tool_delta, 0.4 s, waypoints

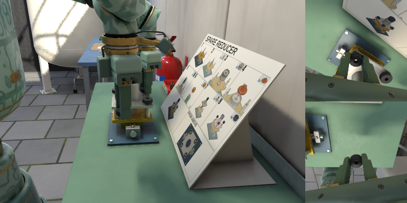R -58 213 466, 0 100 0, 36 0 -93, 25. L -19 254 719, 0 100 0, 48 0 -88, 26. Base. Camera 1225, 1 38 92, 100 -2 0

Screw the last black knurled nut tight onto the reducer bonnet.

R500500500500500500475 L500499501500500614474 B500500500
